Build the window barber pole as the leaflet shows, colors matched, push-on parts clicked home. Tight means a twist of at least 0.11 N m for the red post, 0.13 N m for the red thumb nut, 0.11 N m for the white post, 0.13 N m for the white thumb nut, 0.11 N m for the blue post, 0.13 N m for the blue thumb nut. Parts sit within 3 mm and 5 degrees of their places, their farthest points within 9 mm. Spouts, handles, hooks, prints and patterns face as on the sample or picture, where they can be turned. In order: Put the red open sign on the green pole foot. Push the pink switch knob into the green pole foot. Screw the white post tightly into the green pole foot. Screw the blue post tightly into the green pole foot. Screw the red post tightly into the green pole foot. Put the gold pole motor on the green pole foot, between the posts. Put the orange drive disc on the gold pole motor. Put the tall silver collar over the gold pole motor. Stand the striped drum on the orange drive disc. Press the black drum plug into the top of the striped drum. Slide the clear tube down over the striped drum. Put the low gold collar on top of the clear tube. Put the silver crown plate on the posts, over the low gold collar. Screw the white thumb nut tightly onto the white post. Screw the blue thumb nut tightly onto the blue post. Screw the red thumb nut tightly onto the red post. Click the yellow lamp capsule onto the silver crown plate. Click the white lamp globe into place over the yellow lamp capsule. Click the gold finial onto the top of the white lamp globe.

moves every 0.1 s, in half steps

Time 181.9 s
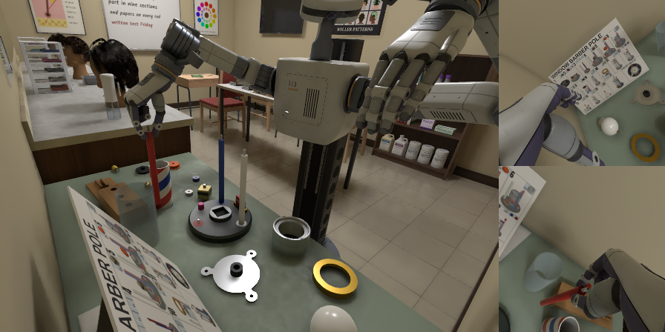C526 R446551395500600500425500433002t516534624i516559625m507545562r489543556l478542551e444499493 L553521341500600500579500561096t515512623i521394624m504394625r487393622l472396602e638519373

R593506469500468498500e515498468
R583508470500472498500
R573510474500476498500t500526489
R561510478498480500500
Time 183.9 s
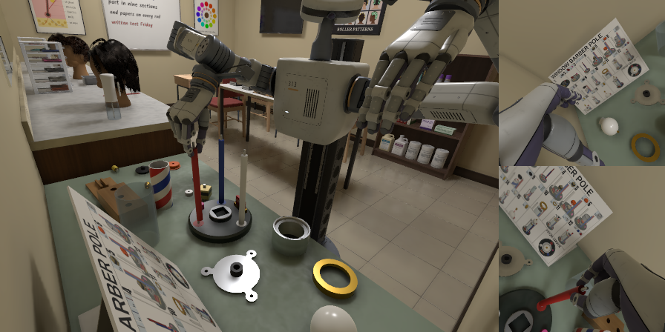C526 R472557387501600501449501414002t516535624i516560625m507545562r489543556l478542551e447501483 L553521341500600500579500561096t515512623i521394624m504394625r487393622l472396602e638519373

R500500506
R500500506e502492502
R500500504
Rt504525490i505474488
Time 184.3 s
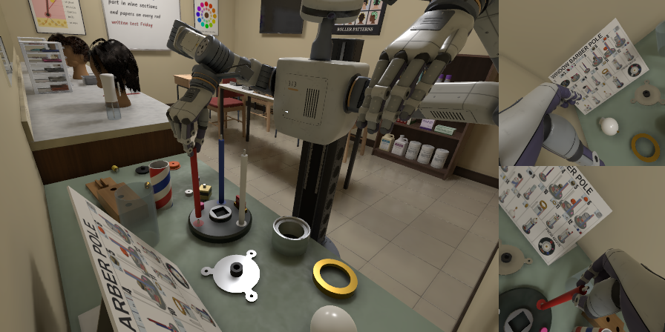C526 R471557388501600501449501414002t513536624i516560625m507545562r489543556l478542551e447500484 L553521341500600500579500561096t515512623i521394624m504394625r487393622l472396602e638519373

R500502504
R500500502502500500500
hold
hold
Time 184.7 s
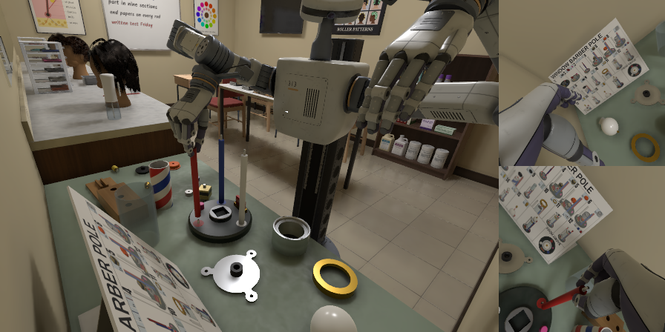C526 R471557388501600502449502414002t513535624i516559625m507545562r489543556l478542551e447500484 L553521341500600500579500561096t515512623i521394624m504394625r487393622l472396602e638519373

hold
hold
R502500500498500500500t506525489
hold
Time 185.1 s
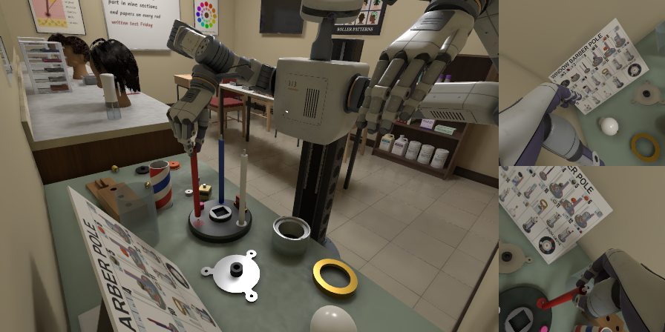C526 R471557388501600502449502414002t513535624i516559625m507545562r489543556l478542551e447500484 L553521341500600500579500561096t515512623i521394624m504394625r487393622l472396602e638519373

R502500500498500500500
R502500500496500500500
R504500500
R504500500496502502500
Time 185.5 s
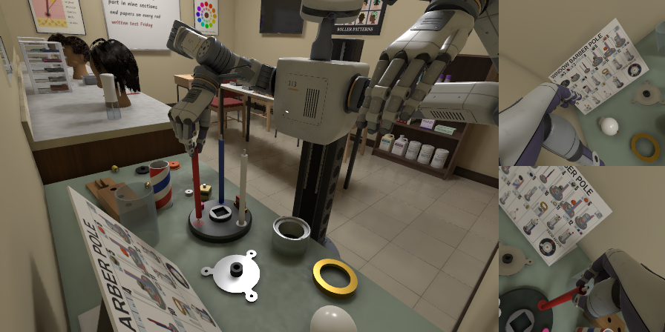C526 R472557388501600499449500414002t514536624i516559625m507545562r489543556l478542551e447500484 L553521341500600500579500561096t515512623i521394624m504394625r487393622l472396602e638519373

R502498500496502502500
R502498500
R502498500498500500500
hold
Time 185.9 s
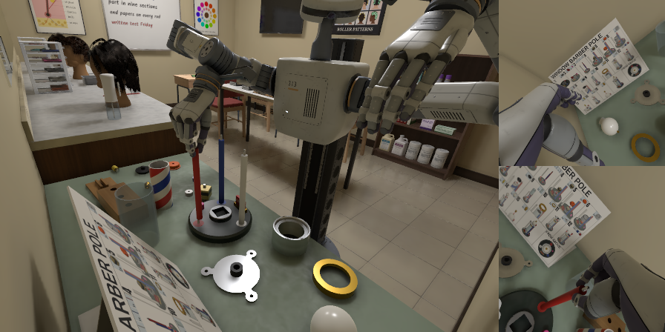C526 R473557388500600497449498414002t514536624i516559625m507545562r489543556l478542551e447500485 L553521341500600500579500561096t515512623i521394624m504394625r487393622l472396602e638519373

Rt506525490
hold
hold
R500500500498500500500
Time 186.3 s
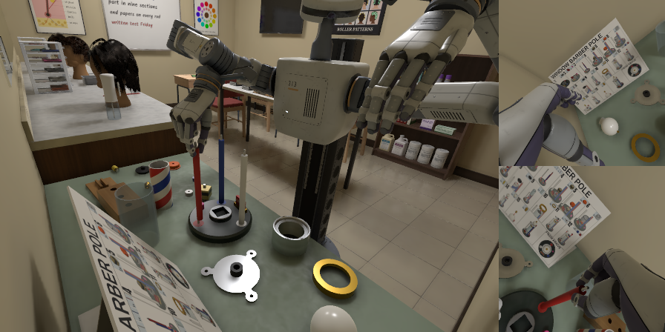C526 R473557388500600497449498414002t515535624i516559625m507545562r489543556l478542551e447500485 L553521341500600500579500561096t515512623i521394624m504394625r487393622l472396602e638519373

hold
hold
hold
hold
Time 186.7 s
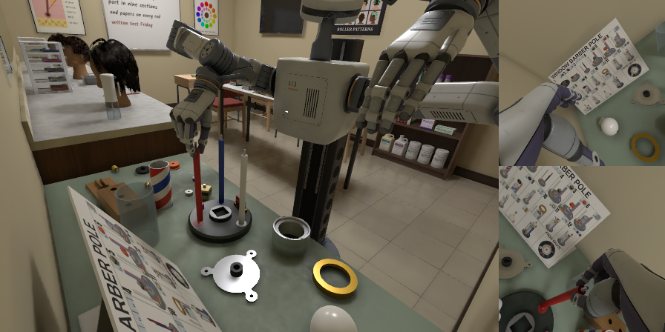C526 R473557388500600496449497414002t517535624i516559625m507545562r489543556l478542551e446500485 L553521341500600500579500561096t515512623i521394624m504394625r487393622l472396602e638519373

R500500502498500502500
hold
hold
hold
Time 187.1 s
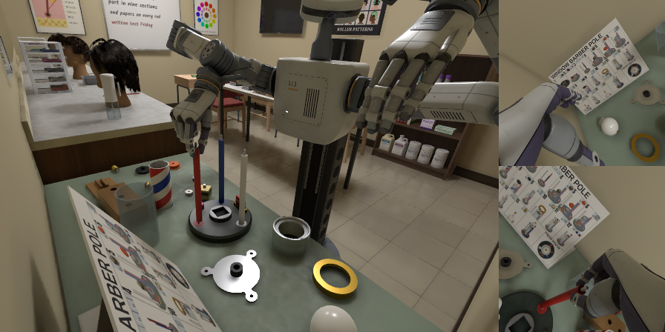C526 R473557388500600495449496414002t517535624i516559625m507545562r489543556l478542551e446500485 L553521341500600500579500561096t515512623i521394624m504394625r487393622l472396602e638519373

hold
hold
R498498500
R496498500
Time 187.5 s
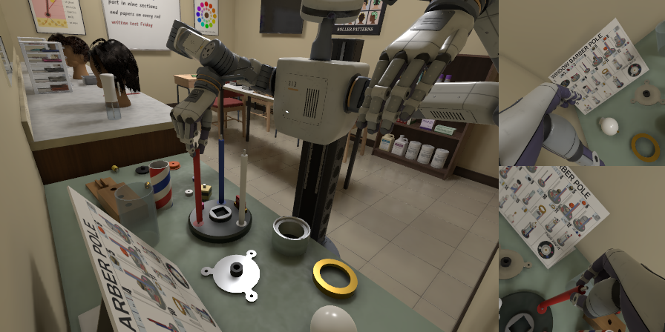C526 R473557388500600495449496414002t517535624i516559625m507545562r489543556l478542551e446500485 L553521341500600500579500561096t515512623i521394624m504394625r487393622l472396602e638519373

R496498502502500500500
R498500502
R498500500502500498500
R496498500
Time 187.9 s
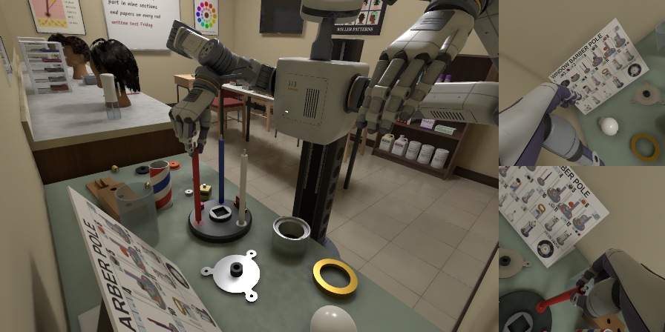C526 R472557388500600496449497414002t517535624i516559625m507545562r489543556l478542551e446500485 L553521341500600500579500561096t515512623i521394624m504394625r487393622l472396602e638519373

R496498502t502525489
hold
R498500502502500500500
hold
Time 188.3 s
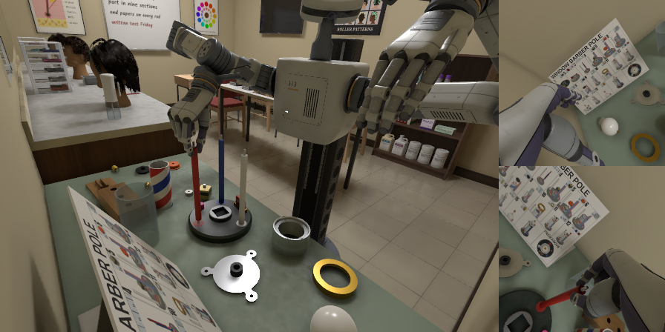C526 R471557388501600497449498414002t517535624i516559625m507545562r489543556l478542551e446500486 L553521341500600500579500561096t515512623i521394624m504394625r487393622l472396602e638519373

hold
R500498500t501525490
hold
hold
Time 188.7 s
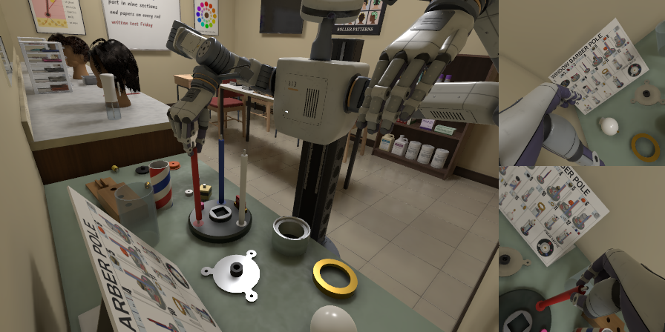C526 R471557388501600497449498414002t517535624i516559625m507545562r489543556l478542551e446500486 L553521341500600500579500561096t515512623i521394624m504394625r487393622l472396602e638519373

R494502502502500498500
R490504502504500496500
R490508502
R496512502
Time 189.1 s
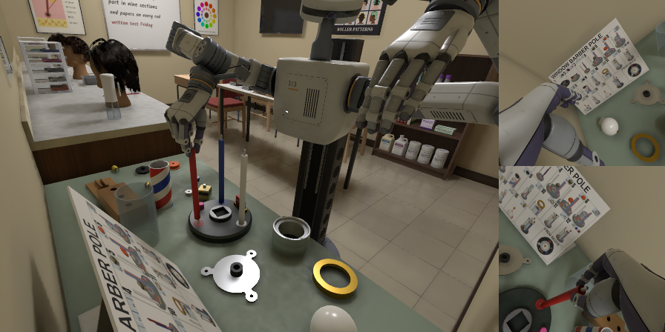C526 R470558389502600499449501414002t516535624i516559625m507545562r489543556l478542551e445501486 L553521341500600500579500561096t515512623i521394624m504394625r487393622l472396602e638519373

R500514502
R502516502
R500516500
hold
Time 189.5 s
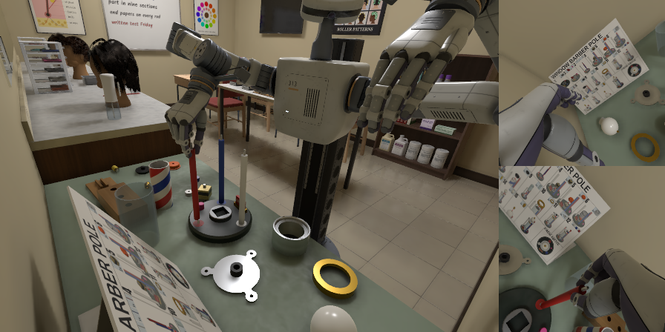C526 R470558389502600498449500414002t516535624i516559625m507545562r489543556l478542551e445502486 L553520342500600500579500561096t515512623i521394624m504394625r487393622l472396602e638519373

hold
hold
R500510502
R498506502
R498500500
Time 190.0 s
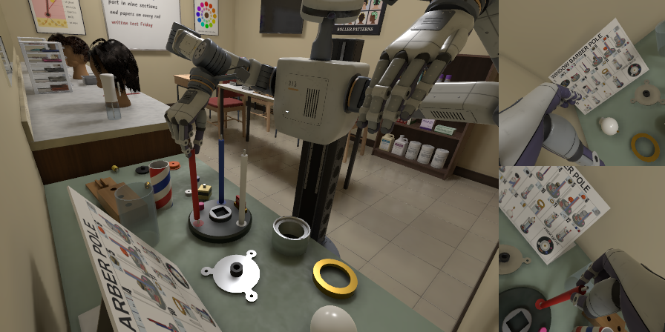C526 R470558389502600499449500414002t516535624i516559625m507545562r489543556l478542551e445502486 L553521341500600500579500561096t515512623i521394624m504394625r487393622l472396602e638519373

R498496500
R500492500
R500488500
R500490500
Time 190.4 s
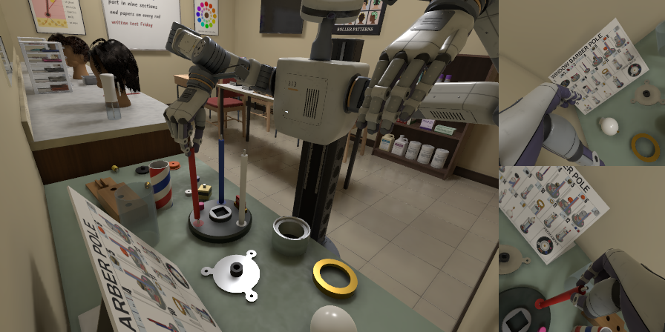C526 R469557389502600499449501414002t516535624i516559625m507545562r489543556l478542551e445501486 L553521341500600500579500561096t515512623i521394624m504394625r487393622l472396602e638519373

hold
hold
R502500500
hold
R504500500t501525490i505474488
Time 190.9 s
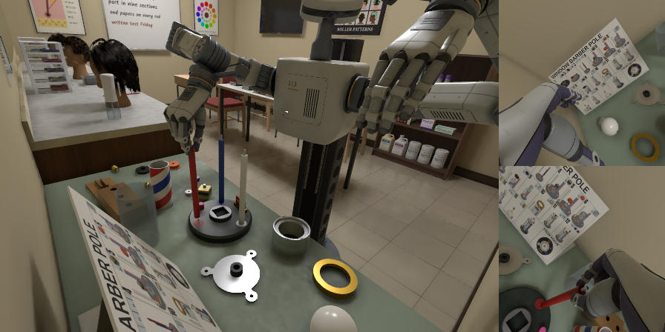C526 R470557389502600499449501414002t516535624i516559625m507545562r489543556l478542551e445501486 L553521341500600500579500561096t515512623i521394624m504394625r487393622l472396602e638519373

hold
R504502498498500502500
R506502498
R506502498
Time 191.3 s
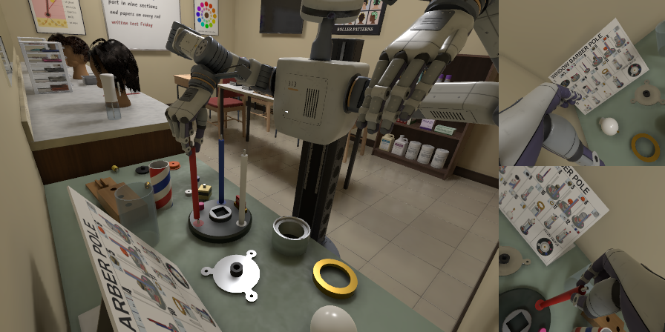C526 R470557389501600498449499414002t516535624i516559625m507545562r489543556l478542551e445501486 L553521341500600500579500561096t515512623i521394624m504394625r487393622l472396602e638519373

R504502498
hold
R502500500e502494500
R502500500e504492500
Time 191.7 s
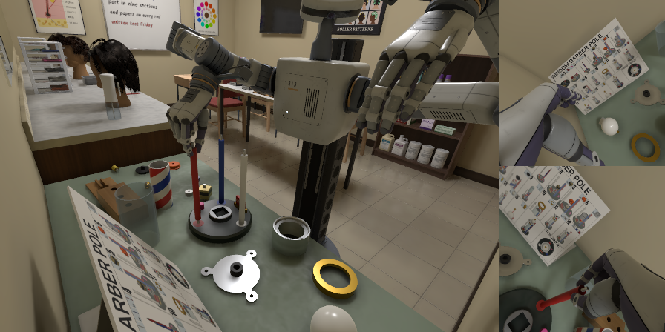C526 R471557388501600498449499414002t516535624i516559625m507545562r489543556l478542551e446501485 L553521341500600500579500561096t515512623i521394624m504394625r487393622l472396602e638519373

hold
hold
hold
hold
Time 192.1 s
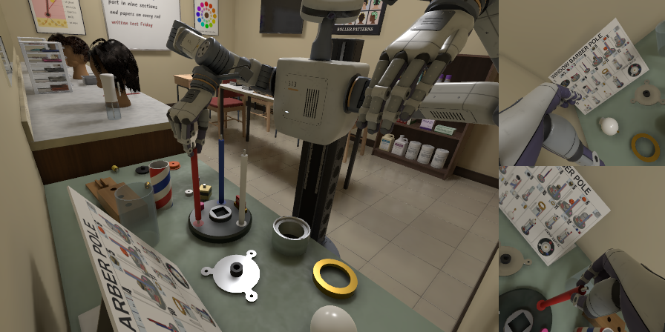C526 R471557388501600498449499414002t516535624i516559625m507545562r489543556l478542551e446500485 L553521341500600500579500561096t515512623i521394624m504394625r487393622l472396602e638519373

R500504498
R502508498
R502512498
R500510500
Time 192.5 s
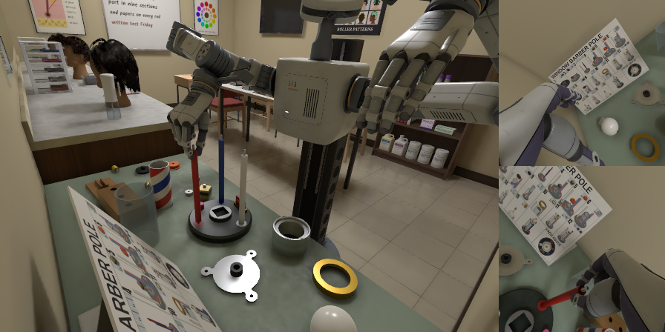C526 R471559388501600498449499414002t516535624i516559625m507545562r489543556l478542551e446501485 L553521341500600500579500561096t515512623i521394624m504394625r487393622l472396602e638519373

R500510500
R500508500
R500506500
Rt499525490
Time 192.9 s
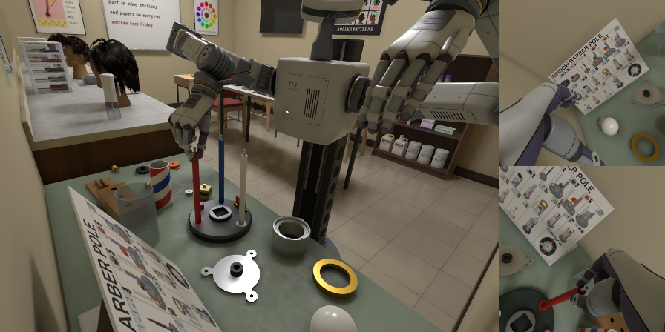C526 R472560388501600498449499414002t517535624i516559625m507545562r489543556l478542551e446502484 L553521341500600500579500561096t515512623i521394624m504394625r487393622l472396602e638519373

R496504502500500500500
hold
hold
R496504502500500500500t501509497i502491497m500500501r500500501l500500501
Rt500496500i500504500m500500502r500499502
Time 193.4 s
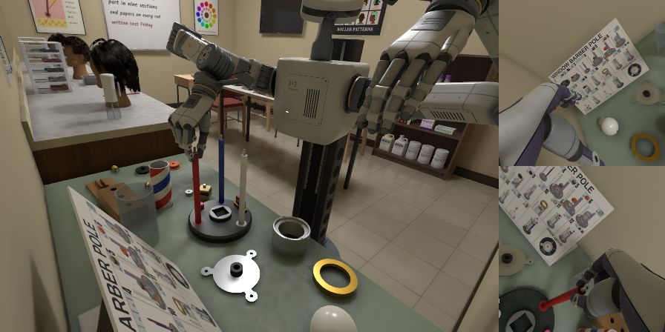C526 R472560388501600498449499414002t517535624i516559625m507545562r489543556l478542551e446502485 L553521341500600500579500561096t515512623i521394624m504394625r487393622l472396602e638519373

Rt499495500i501505500m500500503l500499502
Rt494497500i504503500r500499502l501499502
Rt490501500i509499500m500500502r500500502
Rt489504500i511496500m500499502r500500502l501500502
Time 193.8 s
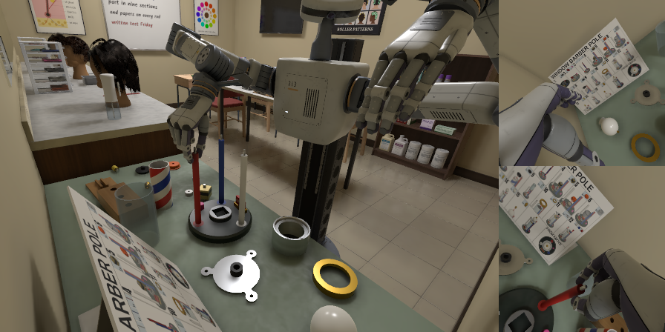C526 R471561388501600498449499414008t512531624i521563625m507545565r490542559l478541553e446502485 L553521341500600500579500561096t515512623i521394624m504394625r487393622l472396602e638519373

Rt493506500i507494500
Rt500509499i500491498m500500502r500500501
Rt509515498i495486496r500500501
Rt512517496i493483494
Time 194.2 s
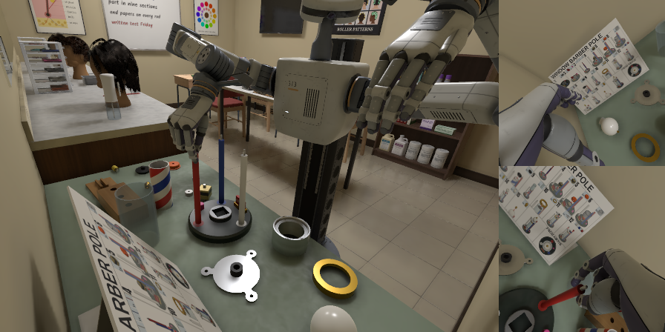C526 R471561388501600498449499414000t506538624i526556625m507545568r490542560l478541555e446502485 L553521341500600500579500561096t515512623i521394624m504394625r487393622l472396602e638519373

Rt515511498i495487496l500500501
Rt514512497r500500501
Rt514513496i496486494m500500501
Rt513515495i496485493
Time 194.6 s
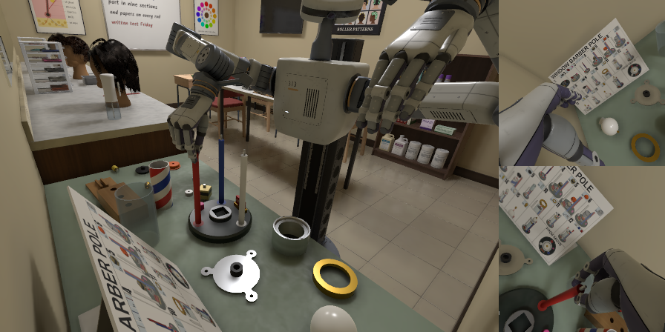C526 R471560388501600498449499414000t509537625i524557626m507545568r490542561l478541555e446502485 L553521341500600500579500561096t515512623i521394624m504394625r487393622l472396602e638519373

Rt513516493i496484492
Rt511518493i497483492
Rt510519492i497482492
Ri499482493
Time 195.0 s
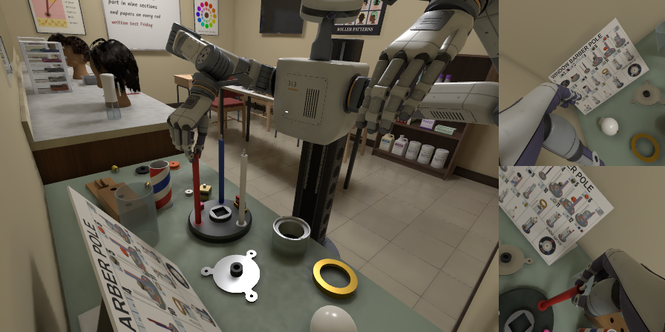C526 R471561388501600498449499414002t514534625i517559625m507545569r490542561l478541556e446502485 L553521341500600500579500561096t515512623i521394624m504394625r487393622l472396602e638519373

Rt508521492
Rt502500499i500501500
Rt502497500i500504500
Rt501496500i499504500
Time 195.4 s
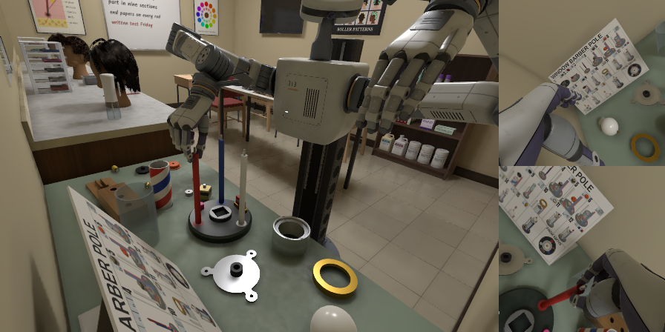C526 R471561388501600498449499414005t517532625i516561626m507545569r490542561l478541556e446502485 L553521341500600500579500561096t515512623i521394624m504394625r487393622l472396602e638519373

Rt497498500i502503500
Rt492500500i507500500
Rt488504500i511497500
Rt489505500i510495500
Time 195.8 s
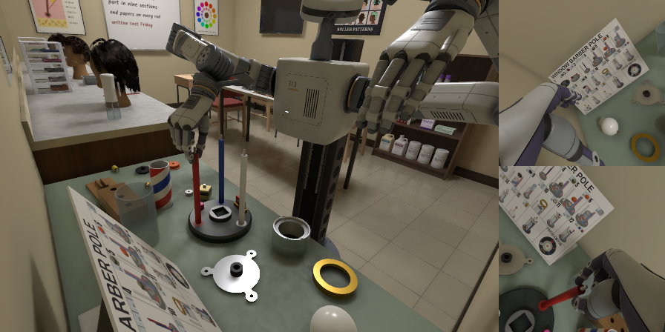C526 R471561388501600498449499414007t510532625i522562626m507545569r490542561l478541556e446502485 L553521341500600500579500561096t515512623i521394624m504394625r487393622l472396602e638519373

Rt497508499i504493499
Rt506512498i497488497
Rt512517496i493483494
Rt515512497i495487495
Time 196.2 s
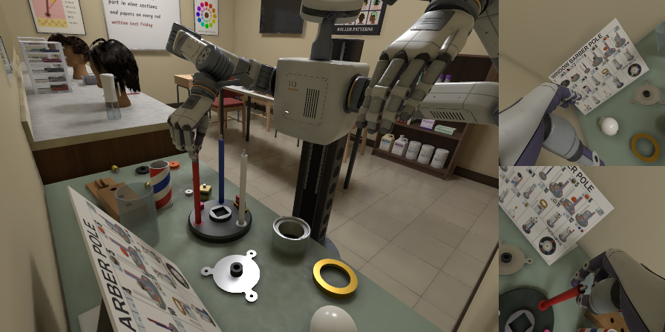C526 R471561388501600498449499414000t506538624i525556625m507545569r490542561l478541556e446502485 L553521341500600500579500561096t515512623i521394624m504394625r487393622l472396602e638519373

Ri496487495
Rt514513496
Rt513514495i495486493
Rt512516495i495484493
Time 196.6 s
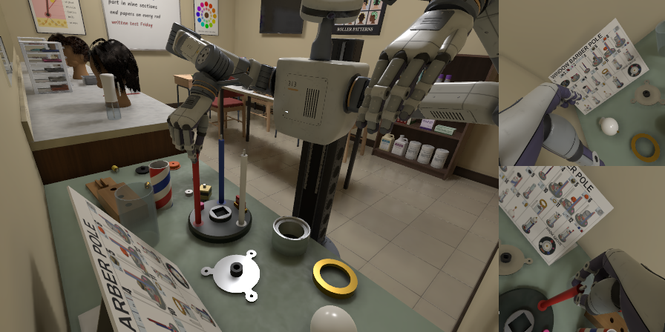C526 R471561388501600498449499414000t510536625i524557626m507545569r490542561l478541556e446502485 L553521341500600500579500561096t515512623i521394624m504394625r487393622l472396602e638519373

Rt512517493
Rt510519493
Rt509520492
Ri499481492
